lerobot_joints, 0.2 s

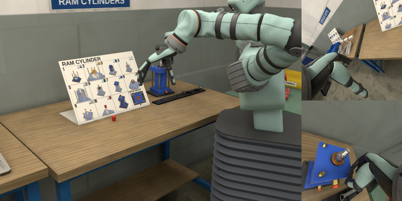R joints 122 74 -121 101 -130 101 -86, 532 -377 156, 0 1 -100, 22 -98 -1, 2, tips 14 27 90, 16 47 90, 6 37 60. L joints 74 147 -50 132 128 -69 57, 329 436 308, 0 0 -100, -94 -35 0, 81, tips 13 10 103, 18 -89 104, 3 -90 105. Torso joints 204. Base. Camera 25 1327 576, 32 -89 -33, -94 -35 1
{"right_j1.pos": 122.5, "right_j2.pos": 73.7, "right_j3.pos": -121.1, "right_j4.pos": 101.4, "right_j5.pos": -130.2, "right_j6.pos": 101.2, "right_j7.pos": -86.3, "right_grip.pos": 2, "right_thumb_x.pos": 13.8, "right_thumb_y.pos": 27.4, "right_thumb_z.pos": 89.6, "right_index_x.pos": 15.7, "right_index_y.pos": 47.4, "right_index_z.pos": 90.2, "right_middle_x.pos": 5.7, "right_middle_y.pos": 36.6, "right_middle_z.pos": 59.7, "left_j1.pos": 73.6, "left_j2.pos": 146.9, "left_j3.pos": -50.0, "left_j4.pos": 131.7, "left_j5.pos": 128.4, "left_j6.pos": -69.1, "left_j7.pos": 57.4, "left_grip.pos": 100, "left_thumb_x.pos": 12.7, "left_thumb_y.pos": 10.3, "left_thumb_z.pos": 103.3, "left_index_x.pos": 17.8, "left_index_y.pos": -89.0, "left_index_z.pos": 104.3, "left_middle_x.pos": 3.4, "left_middle_y.pos": -89.5, "left_middle_z.pos": 105.2, "t1.pos": 204.2, "forward.pos": 0.0, "left.pos": 0.0, "turn_left.pos": 0.0}

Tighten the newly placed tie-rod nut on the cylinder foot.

{"right_j1.pos": 120.7, "right_j2.pos": 66.5, "right_j3.pos": -121.2, "right_j4.pos": 90.4, "right_j5.pos": -124.0, "right_j6.pos": 113.7, "right_j7.pos": -77.3, "right_grip.pos": 0, "right_thumb_x.pos": 15.9, "right_thumb_y.pos": 37.4, "right_thumb_z.pos": 85.1, "right_index_x.pos": 17.0, "right_index_y.pos": 39.2, "right_index_z.pos": 86.2, "right_middle_x.pos": 5.7, "right_middle_y.pos": 36.6, "right_middle_z.pos": 56.8, "left_j1.pos": 73.6, "left_j2.pos": 146.9, "left_j3.pos": -50.1, "left_j4.pos": 131.8, "left_j5.pos": 128.5, "left_j6.pos": -69.1, "left_j7.pos": 57.4, "left_grip.pos": 100, "left_thumb_x.pos": 12.7, "left_thumb_y.pos": 10.3, "left_thumb_z.pos": 103.3, "left_index_x.pos": 17.8, "left_index_y.pos": -89.0, "left_index_z.pos": 104.3, "left_middle_x.pos": 3.4, "left_middle_y.pos": -89.5, "left_middle_z.pos": 105.2, "t1.pos": 204.3, "forward.pos": 0.2, "left.pos": 0.0, "turn_left.pos": 0.0}
